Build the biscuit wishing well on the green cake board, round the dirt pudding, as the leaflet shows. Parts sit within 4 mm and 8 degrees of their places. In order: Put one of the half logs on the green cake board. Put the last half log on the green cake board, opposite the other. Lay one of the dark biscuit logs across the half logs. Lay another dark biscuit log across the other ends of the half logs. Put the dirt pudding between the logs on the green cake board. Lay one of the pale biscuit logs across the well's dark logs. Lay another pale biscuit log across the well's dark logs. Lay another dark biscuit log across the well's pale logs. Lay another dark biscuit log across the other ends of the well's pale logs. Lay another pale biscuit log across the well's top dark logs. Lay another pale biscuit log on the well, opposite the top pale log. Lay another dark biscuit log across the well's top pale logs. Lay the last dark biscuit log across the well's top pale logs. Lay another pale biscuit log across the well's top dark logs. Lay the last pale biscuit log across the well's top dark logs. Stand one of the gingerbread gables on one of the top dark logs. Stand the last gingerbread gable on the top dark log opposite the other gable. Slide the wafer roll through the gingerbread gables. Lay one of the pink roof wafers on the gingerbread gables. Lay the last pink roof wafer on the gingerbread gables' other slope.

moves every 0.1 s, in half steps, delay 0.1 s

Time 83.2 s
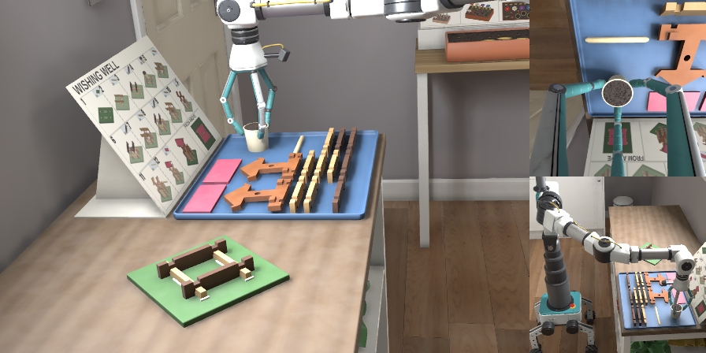C524 R478639638500600500434500425050t500468699i527516699m473516699e561563594

R503468488
R501450468
R498440442
R493446409
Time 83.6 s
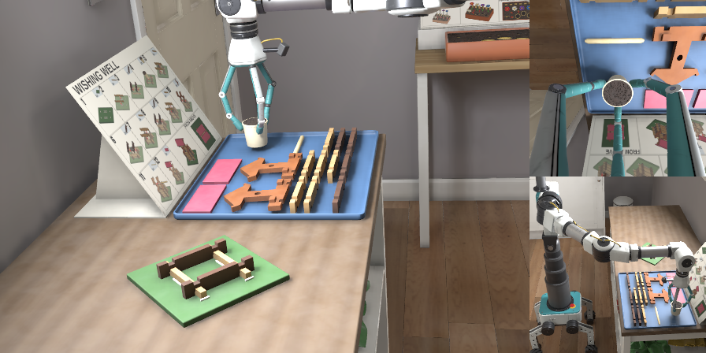C524 R478634635500600500434500425050t500468699i527516699m473516699e562561595

R489460383
R488476366
R487486361e504508500
R488490359
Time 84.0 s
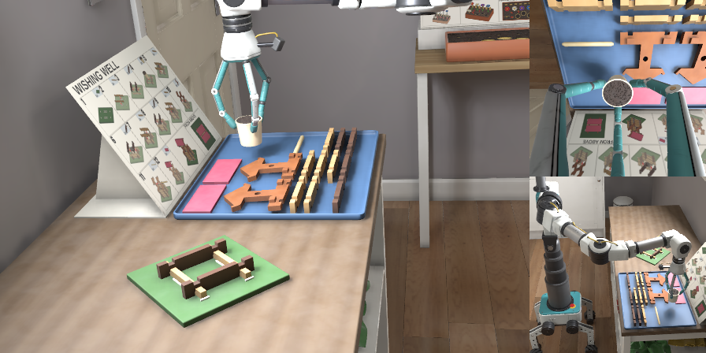C524 R475628617500600501434501424050t500468699i527516699m473516699e566561598

R486492358
R486494358
R486494358
R486494358
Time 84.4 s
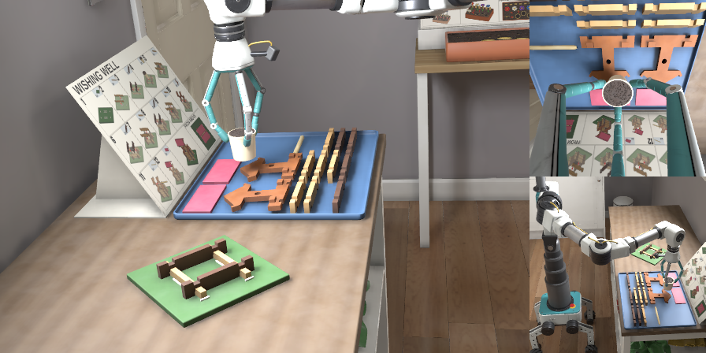C524 R473628594500600501434501425050t500468699i527516699m473516699e565563598

R486492358e466510472
R486494358e462510467
R486492358e455504463
R486494358
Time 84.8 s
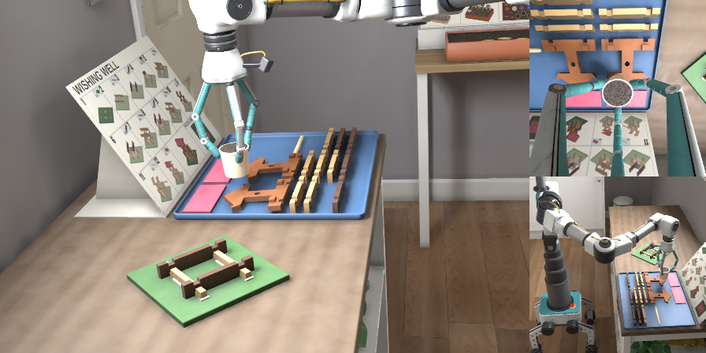C524 R470627571500600501434501425050t500468699i527516699m473516699e560565593

R485492360497500501500
R485494360
R485494360
R486494358
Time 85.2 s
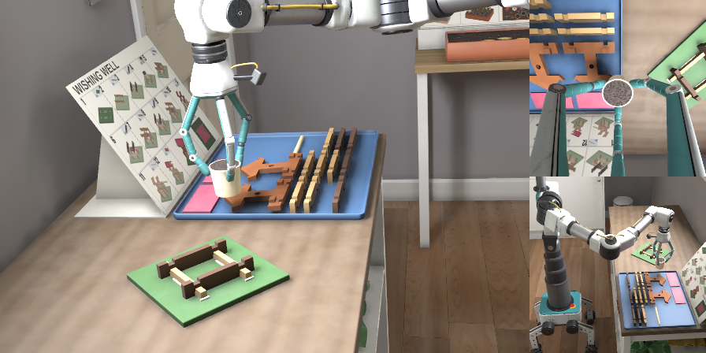C524 R467627548500600500434500425050t500468699i527516699m473516699e552566586

R485492360
R485492360
R485492360e447500423
R485496360e447498418
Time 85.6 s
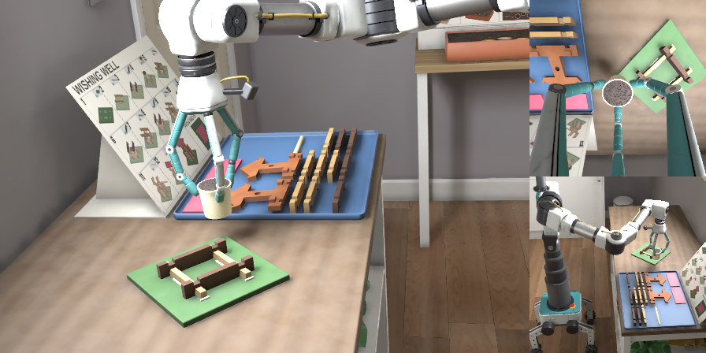C524 R464626525500600500434500425050t500468699i527516699m473516699e543568575

R487498361e451498416
R488508373
R491516396
R494520429m512492497
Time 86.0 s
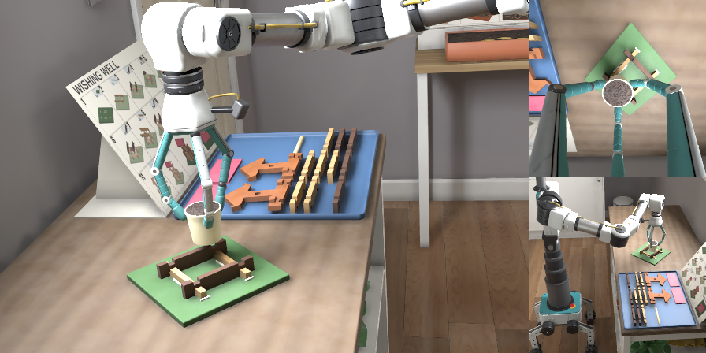C524 R462627503500600500434500425050t500468699i527516699m473516699e534568561

R497520458
R500514481
hold
hold
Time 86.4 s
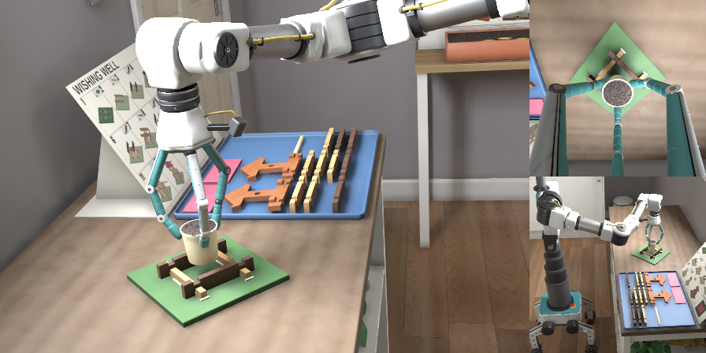C524 R461630496500600500434500425050t500468699i527516699m473516699e532570554

R503498499
hold
hold
hold
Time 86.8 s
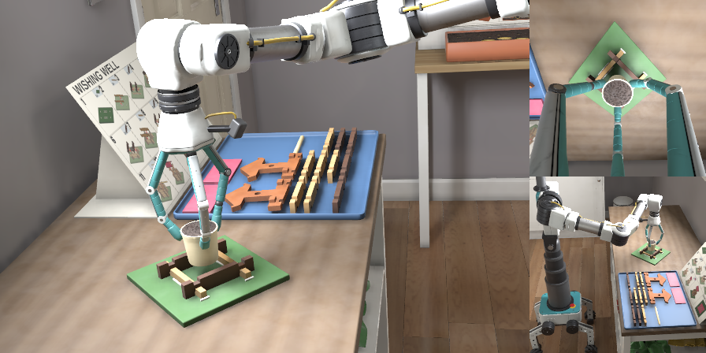C524 R461631497500600499434500425050t500468699i527516699m473516699e532570554

hold
R500498500
hold
R500498500502500501500
hold
R502496497
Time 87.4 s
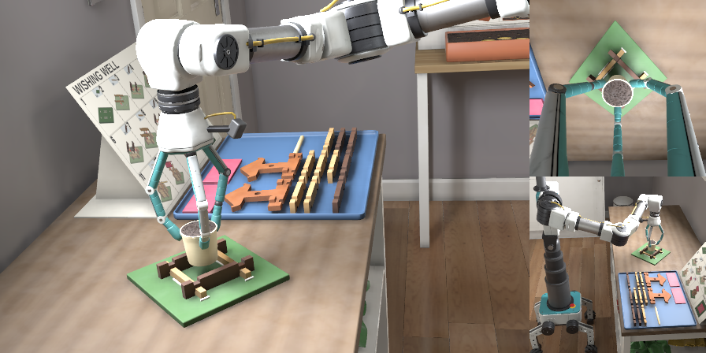C524 R461631497500600500434500425050t500468699i527516699m473516699e532570554

hold
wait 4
R504504498
R504514498
R506528499
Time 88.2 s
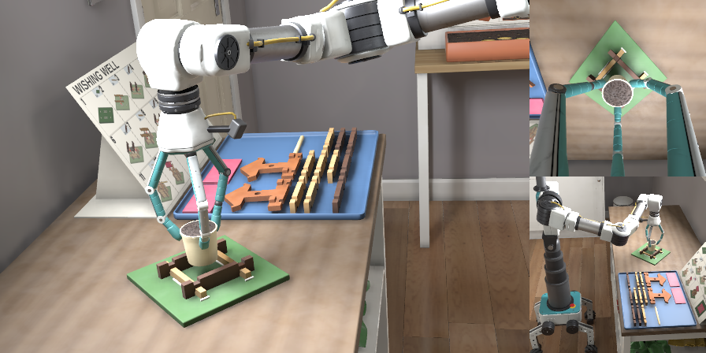C524 R461631497500600500434500425050t500468699i527516699m473516699e532570554

R506536499
R503530499
R503520499
hold
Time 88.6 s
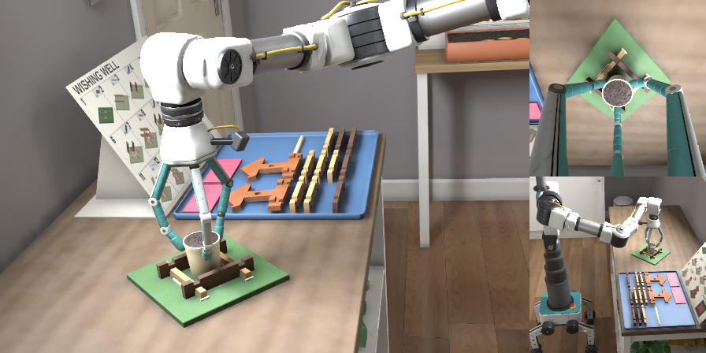C524 R461636497500600500434500425050t500468699i527516699m473516699e533573554

R502502497t500506499i491494498m510495498
Rt500502500i497498500m503498500
Rt500499500i501500500m499500500
Rt500499500i501501500m499501500
Rt500499500i502501500m499501500
Rt500498500i502501500m498501500
